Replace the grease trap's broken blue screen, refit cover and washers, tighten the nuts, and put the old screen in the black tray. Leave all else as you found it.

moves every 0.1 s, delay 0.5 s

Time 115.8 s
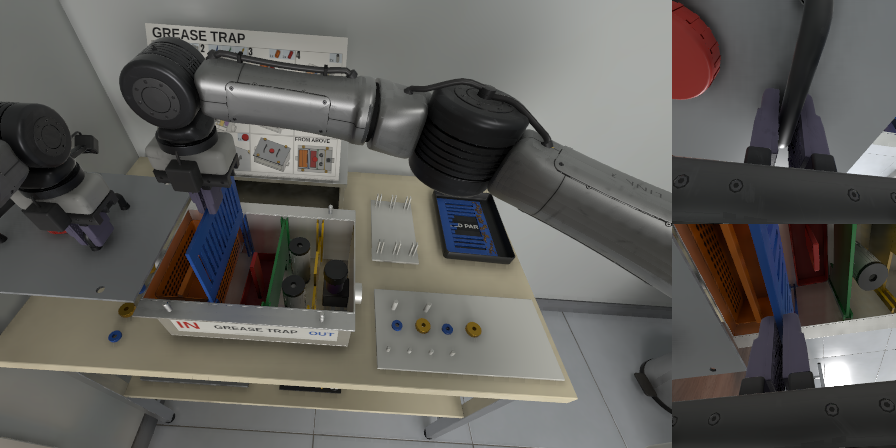C547 R459583335500600500600500496004e540544327 L413597329498600500600502496012e424555248

R500542500
R500545501
R499545500
R499539500
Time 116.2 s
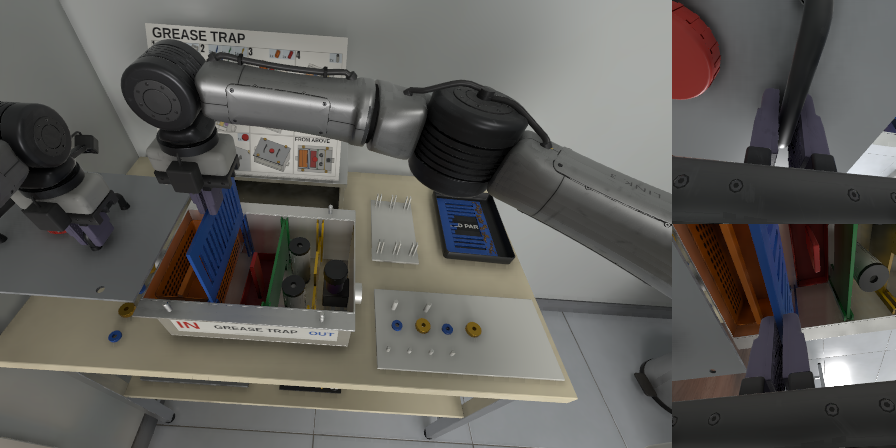C547 R459585335500600500600500496004e540545327 L413597329498600500600502496012e424555248

R500531500
R499519500
R499511501
hold
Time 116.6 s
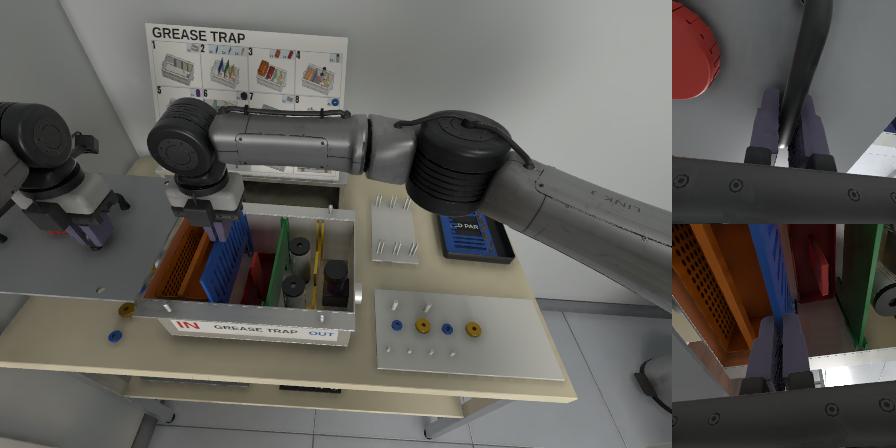C547 R459602335500600500600500496004e540554327 L413597329498600500600502496012e424555248

hold
R500500500
hold
R499500500500501500516
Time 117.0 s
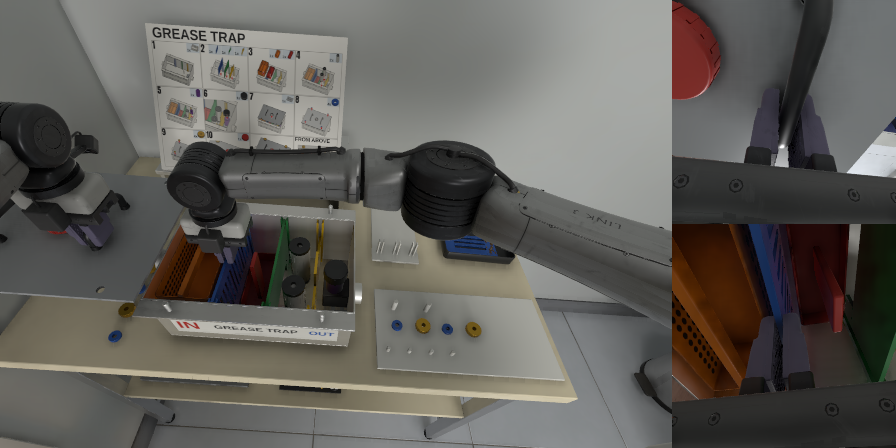C547 R459616335500600500600500496004e540562325 L413597329498600500600502496012e424555248

hold
hold
hold
hold
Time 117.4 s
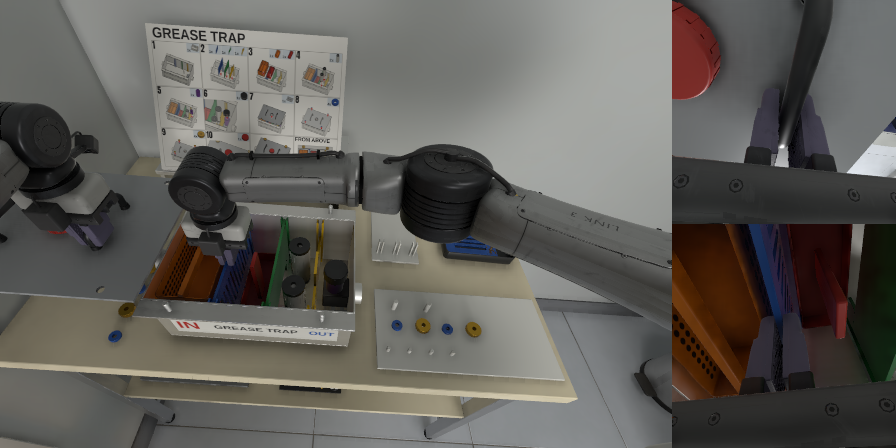C547 R459617335500600500600500496004e540562325 L413597329498600500600502496012e424555248

hold
R500498501
R500490501
R500479501 L501498501
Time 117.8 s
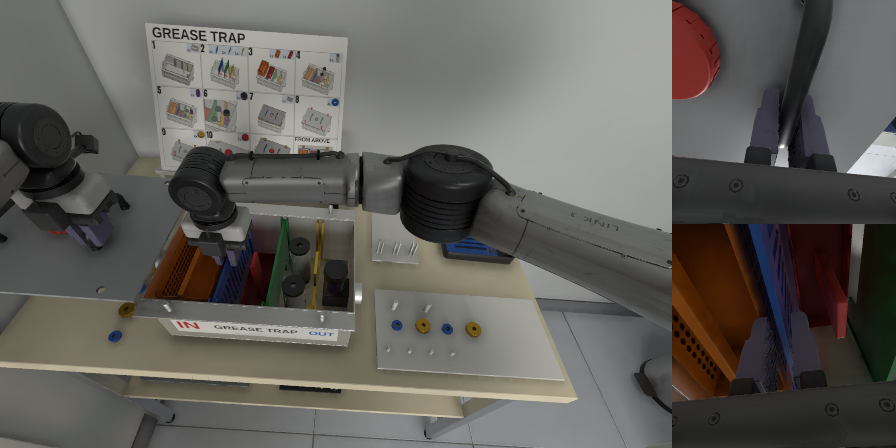C547 R459617335500600500600500495020e540562325 L413597329498600500600502496012e424555248

R501463501e502477507 L509498501
R506452501 L520498500
R524460504 L534498500
R544478507 L545499500
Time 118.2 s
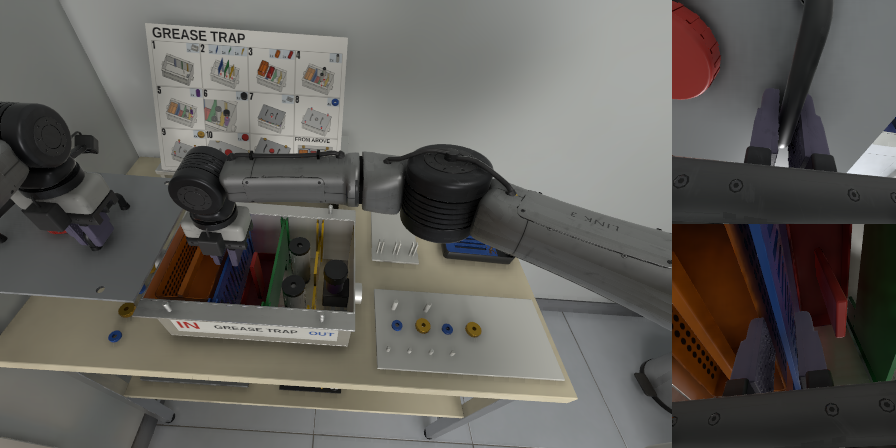C547 R459616335500600500600500495020e540562325 L413597329498600500600502496012e424555248

R557489510500500499500 L553498501
R560494510e557496538 L555498500
R560496509 L554498500
R561497509 L553498500
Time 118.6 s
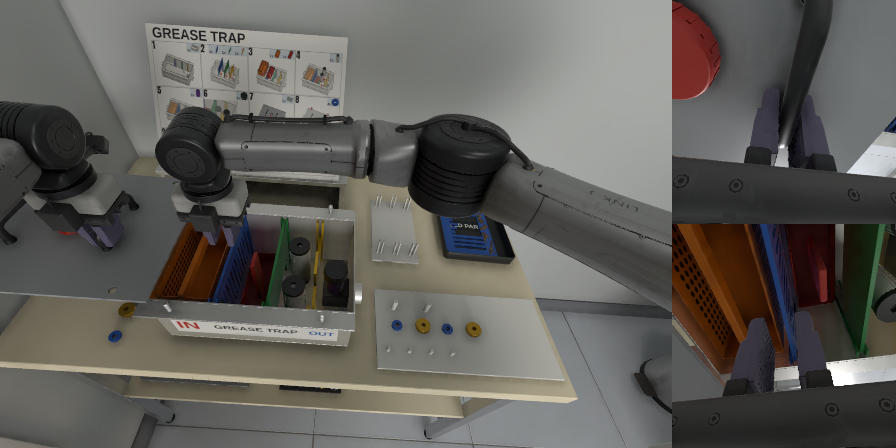C547 R461600335499600500600501495020e542554328 L419597328498600501600502496012e423555247

R562497509 L554498500
R562497510 L555498500
R561497510 L554498500e512501520
R561497509 L554498500e514501522
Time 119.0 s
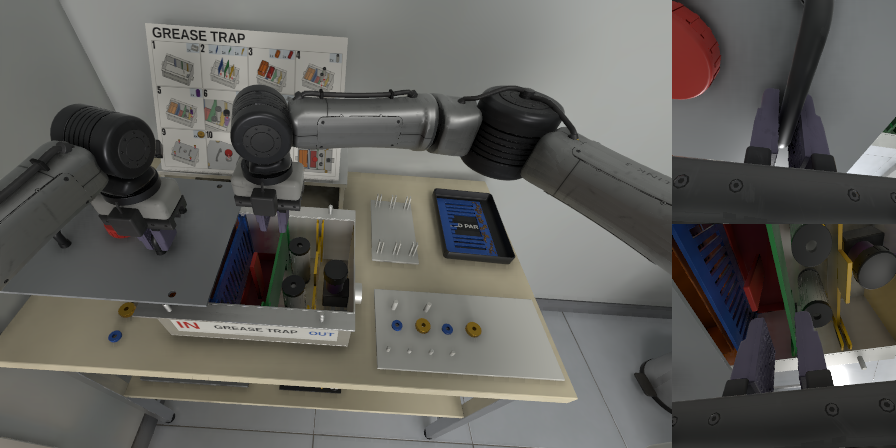C547 R485595338500600501600500495020e563551344 L441597328498600501600502497012e424558247

R561497509 L554498500e515502522
R561497509 L552499500e517503523
R558498509 L542502500e516503520
R552498508 L529506500e512504514
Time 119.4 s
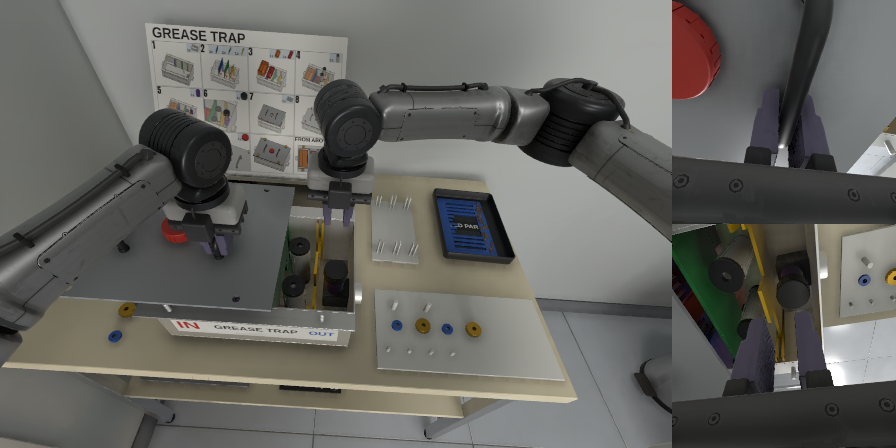C547 R511593341500600501600500495020e588552354 L464597327498600501600502497012e427560253

R538498506 L514510500e507506507
R524499504 L504511501e503506502
R511499502 L499507501e501504500
hold
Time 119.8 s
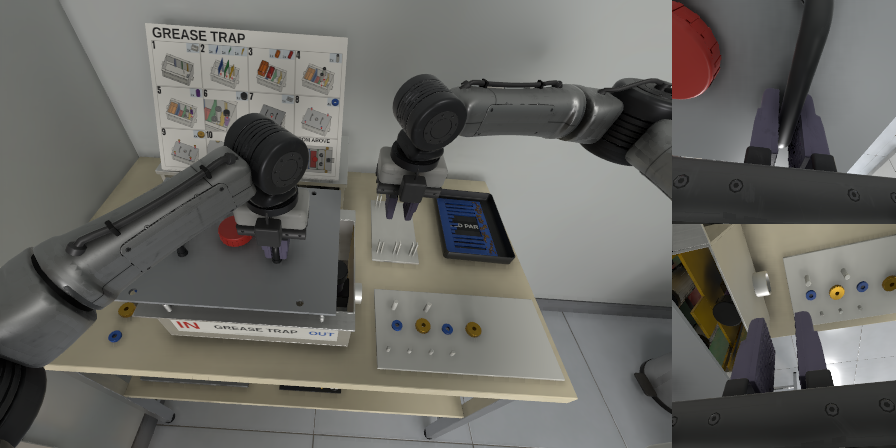C547 R537592344500600500600500495020e615551356 L487598326498600501600502496012e434561262

R500500500
hold
hold
hold
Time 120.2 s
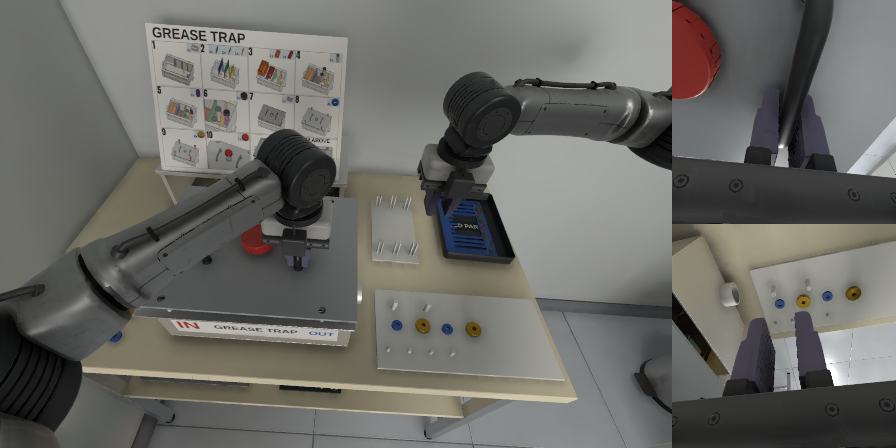C547 R552591346500600500600500495020e632550353 L493602326498600500600502496012e438564266

R500500501
L499497501
hold
L499498501
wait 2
L500499501
L500501500
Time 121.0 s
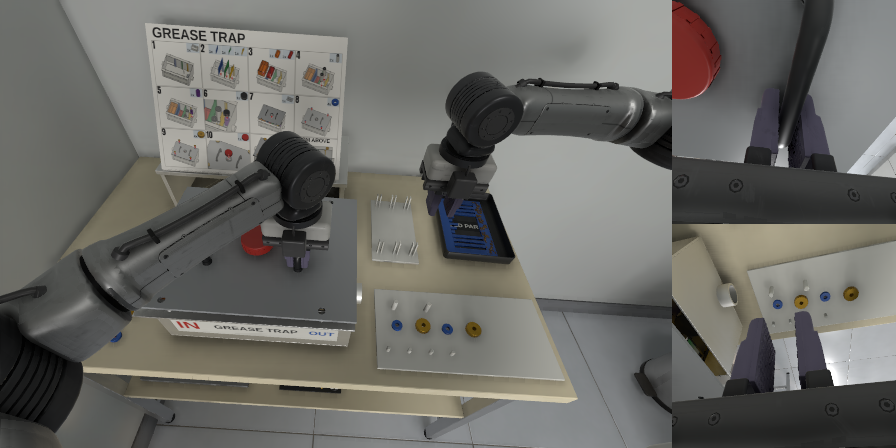C547 R552591346500600500600500495020e633550353 L492603326498600500600502496012e438565266

L500503500
R500500500 L499504500
L499504501
L499503501
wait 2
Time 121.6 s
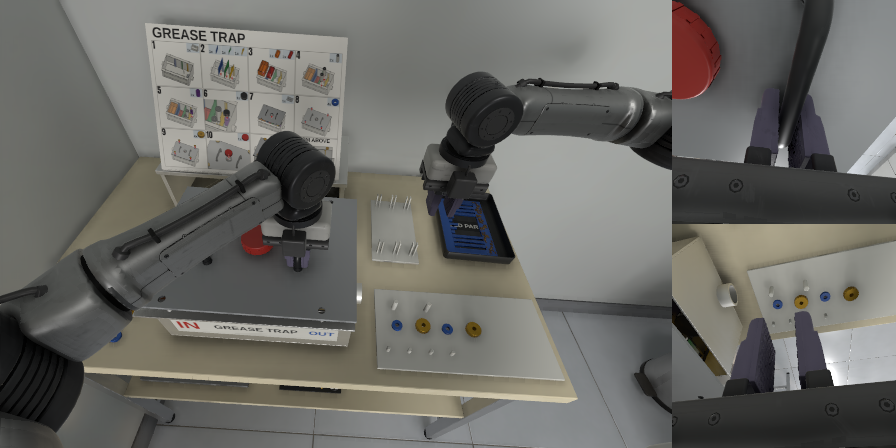C547 R552591346500600500600500495020e633550353 L492603326498600500600502496012e438565266

hold
L500503500
L500508500
L500509500500500500500
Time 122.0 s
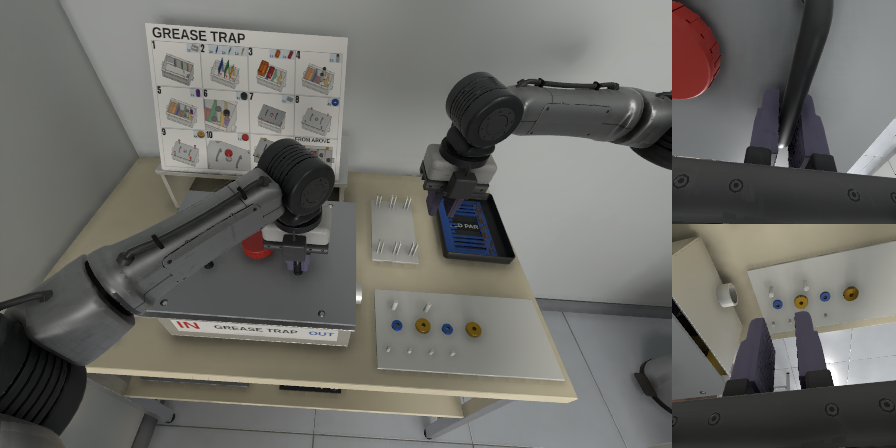C547 R552591346500600500600500495020e634550353 L492606326498600500600502496012e438566265

L499506501
L499502501
hold
hold
L500500500500500499516
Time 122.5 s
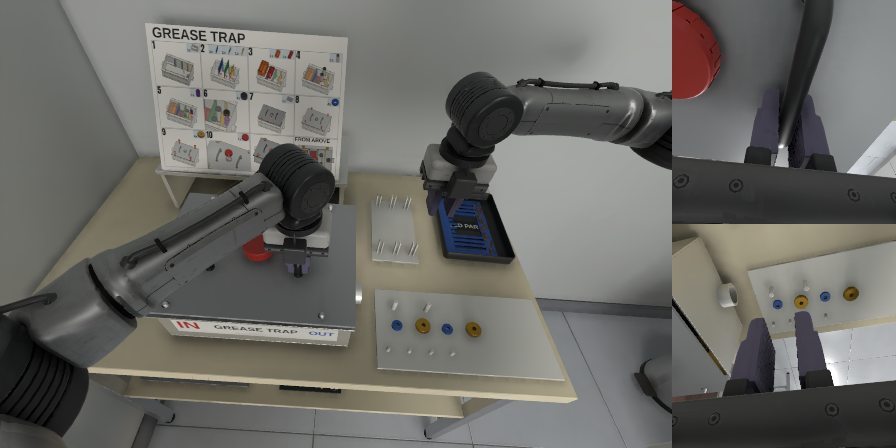C547 R552591346500600500600500495020e634550353 L492608326498600500600502496012e438567265

hold
hold
hold
hold
